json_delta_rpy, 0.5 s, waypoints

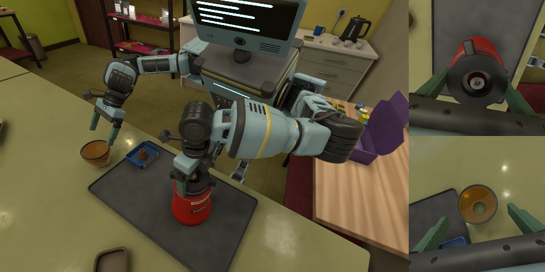R 604 -282 133, 57 -3 -82, -5 -100 0, 110. L 559 118 171, 0 0 -100, -100 -5 0, 96. Base. Camera 821 310 633, -62 -40 -67, -60 80 7

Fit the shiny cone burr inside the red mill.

{"right": {"position": {"x": -0.8, "y": -0.2, "z": 0.4}}, "left": {"position": {"x": -1.4, "y": -1.5, "z": 1.4}, "rotation": {"roll": -0.4, "pitch": 0.2, "yaw": 0.0}, "grip": 1.00}, "base": {"forward": -0.1, "left": -0.1, "turn_left": 0.0}}
